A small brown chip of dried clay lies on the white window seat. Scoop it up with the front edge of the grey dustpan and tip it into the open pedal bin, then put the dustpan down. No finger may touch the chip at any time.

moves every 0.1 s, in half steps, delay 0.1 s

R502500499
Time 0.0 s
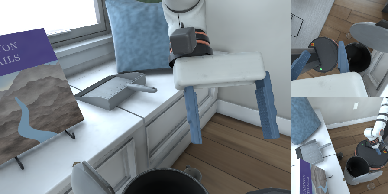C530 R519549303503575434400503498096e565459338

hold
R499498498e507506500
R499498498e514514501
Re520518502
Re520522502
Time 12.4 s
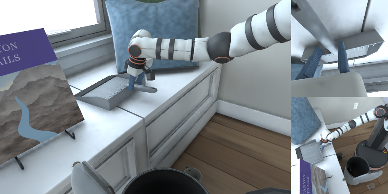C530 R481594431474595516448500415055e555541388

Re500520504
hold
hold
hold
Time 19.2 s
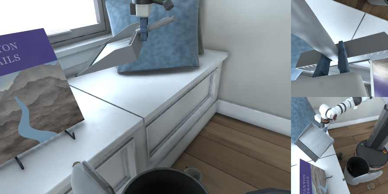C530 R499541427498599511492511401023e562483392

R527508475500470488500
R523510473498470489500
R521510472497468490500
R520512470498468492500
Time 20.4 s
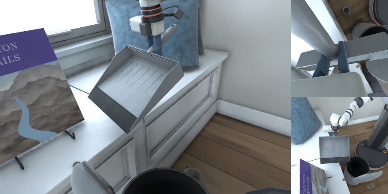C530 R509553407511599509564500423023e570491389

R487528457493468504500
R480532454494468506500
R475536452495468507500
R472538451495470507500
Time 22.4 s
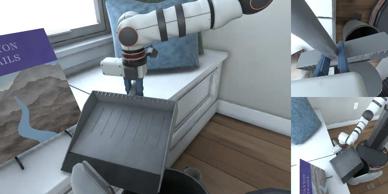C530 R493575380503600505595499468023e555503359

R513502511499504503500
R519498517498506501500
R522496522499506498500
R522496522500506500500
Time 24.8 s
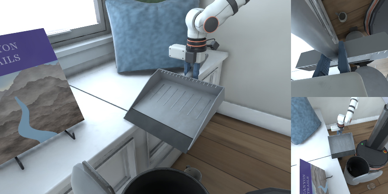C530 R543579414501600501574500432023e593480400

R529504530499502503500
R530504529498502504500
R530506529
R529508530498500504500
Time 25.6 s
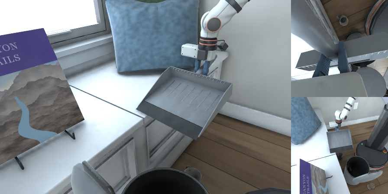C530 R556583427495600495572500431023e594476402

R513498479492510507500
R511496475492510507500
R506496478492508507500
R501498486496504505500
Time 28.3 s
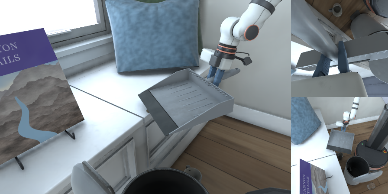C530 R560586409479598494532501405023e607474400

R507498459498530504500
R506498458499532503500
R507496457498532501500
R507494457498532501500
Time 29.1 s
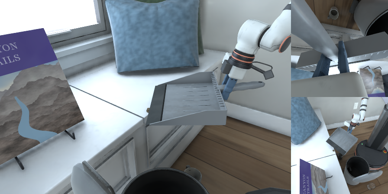C530 R564584391477597506482501402023e622481388

R508484461501530502500
R509482463501532502500
R510480464500532504500
R510478469499528505500
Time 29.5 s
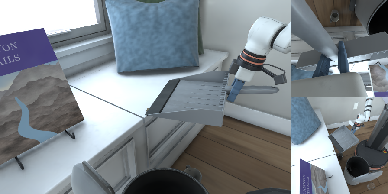C530 R566581383480597513457503410023e628484380

R510478473498526504500
R509480479498520504500
R505484485499512503500
R502492492499506503500
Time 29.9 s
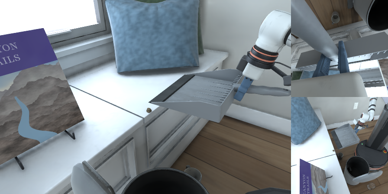C530 R569576378480597515439500420023e633483374

hold
R499498498503500501500
hold
hold
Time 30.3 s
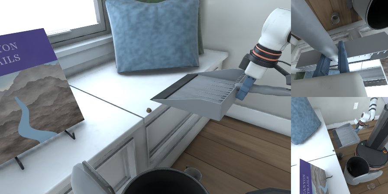C530 R569575377480597515437499422023e634483373

hold
R497508499e499510498
R497524499e501528497
R499538498e500540496
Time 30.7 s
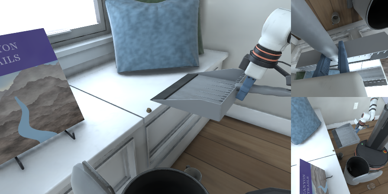C530 R569576377480597516437500422023e634484372

R499548498e500546493
R499546498e499546494
R499538498e501542497
R499532498504500502500e501536502
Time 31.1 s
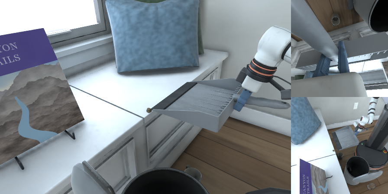C530 R569587377480597515437499422023e634494371

R499522498e502528508
Re500512504
hold
hold
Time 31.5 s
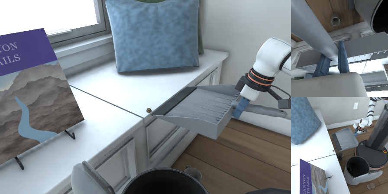C530 R569592377480597516437500422023e635500372

hold
hold
R491496505500502500500
R482492513499502498500
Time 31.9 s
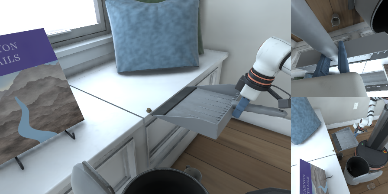C530 R569592377480597516437500422023e635500372

R469486522498500497500
R460482530498498497500
R461484529498498497500
R467486523498500497500
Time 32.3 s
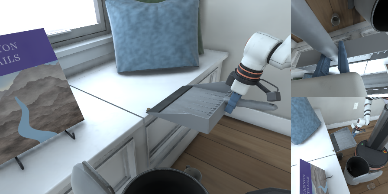C530 R563589381483598513437500423023e626496385

R480496514
R491506505
R497512502
R500512500
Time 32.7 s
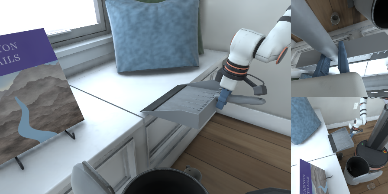C530 R559589385485598512437500423023e618494393

R502508496
R504504495
R506500494
R508500493
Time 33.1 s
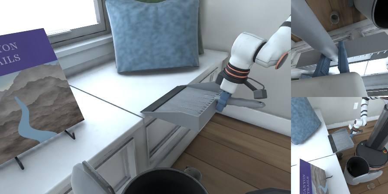C530 R559591385483598513436499423023e621497389

R505498493
R504496495500500496500
R502490499
R502484499500500496500
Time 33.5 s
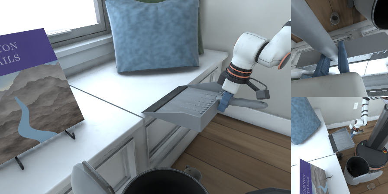C530 R560590384484598513436500423023e622497388

R505488493502500499500
R513498486503500505500
R527510475506500510500
R537524467510500513500
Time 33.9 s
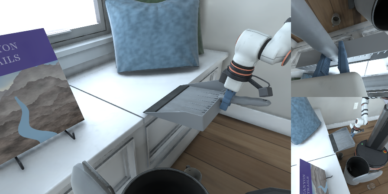C530 R562589382485598513436500423023e623495389

R533534469511502512500
R524538477510502510500
R512548489511500512500
R504554495512500514500
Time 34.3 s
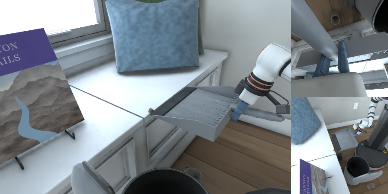C530 R569596377476595520436500423023e635503367

R500556500513502515500
R498556501513502515500
R497552499512500514500
R496544500510500510500
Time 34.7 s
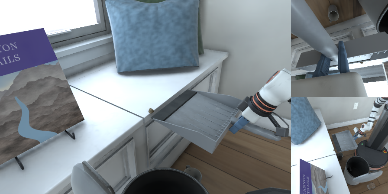C530 R569609376466590529436500423023e632510358

R495528503506500506500
R491512508502498503500
R486500512
R485496513
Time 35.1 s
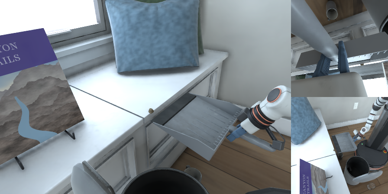C530 R568616377461587532437500423023e627515358

R484496509
R488496507504500502500
hold
hold
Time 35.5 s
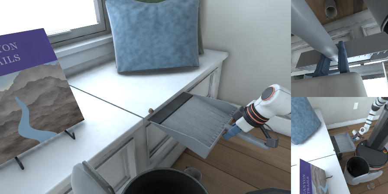C530 R565616380461586532437500423023e625515359

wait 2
R497496499
hold
R498496501
hold
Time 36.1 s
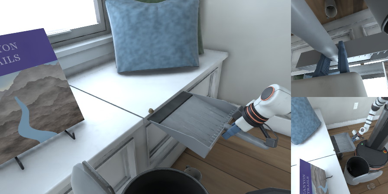C530 R565616380461586532437500423023e625515360

hold
hold
R497494499
R496492500
R496492500
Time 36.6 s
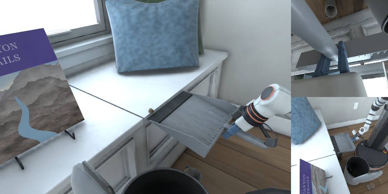C530 R565616380461586532437500423023e626515360

R496492500
hold
hold
hold
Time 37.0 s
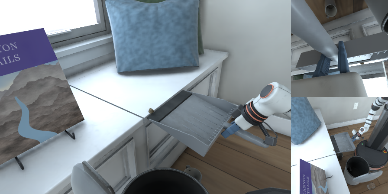C530 R565615380461586532437500423023e626515360

R497496499
R496494500
R497492502
R498492501
R497492499
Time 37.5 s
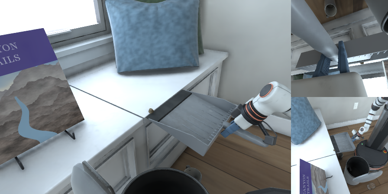C530 R564614381461586532437500423023e626515360

hold
hold
hold
hold
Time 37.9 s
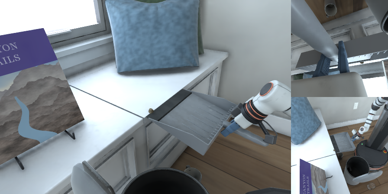C530 R564614381461586532437500422023e626514360

hold
R497496499
hold
hold
R499496498
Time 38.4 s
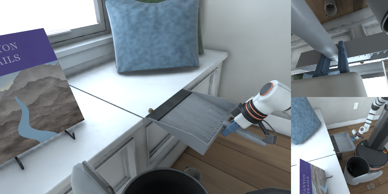C530 R564614381461586532437500423023e626514360

hold
hold
hold
R499498498
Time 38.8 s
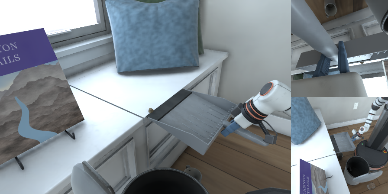C530 R564614381461586532437500423023e627514360

R501498497
hold
R501496497
hold
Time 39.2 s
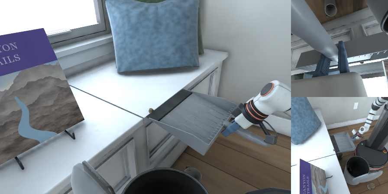C530 R565614380461586532437500423023e627514360

hold
hold
hold
hold
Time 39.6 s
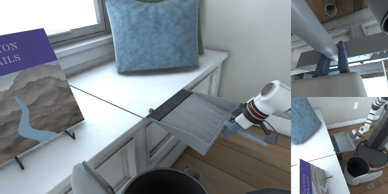C530 R565614380461586532437500423023e627514360

R499498498
R501498497
hold
R501496497
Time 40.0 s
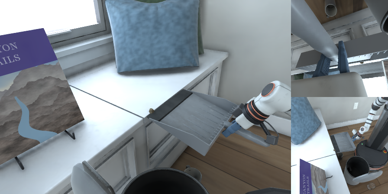C530 R565614380461586532437500423023e627514360

R501496497
R501498497
hold
hold
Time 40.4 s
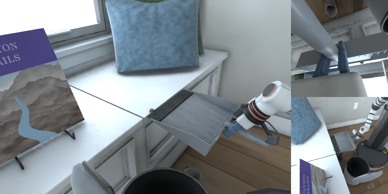C530 R566614380461586532437500423023e627514360

hold
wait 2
R496498500
R494498501
R492498502
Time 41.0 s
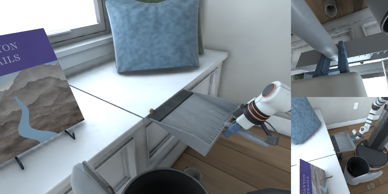C530 R565614380461586532437500423023e627514360

R493498504
R495496503
R496494500
R497494499
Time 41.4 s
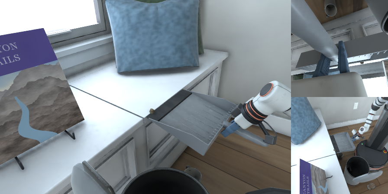C530 R564614381461586532437500423023e626514360

hold
hold
hold
R497494499
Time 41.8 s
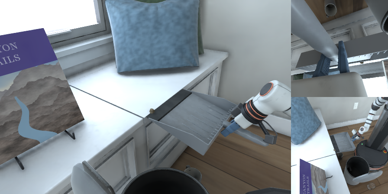C530 R564614381461586532437500423023e626514360

R499494498
R501496497
R502498496
R502498496
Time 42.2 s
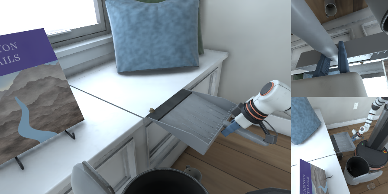C530 R565613380461586532437500423023e627514360

R502496496
R502496496
hold
hold
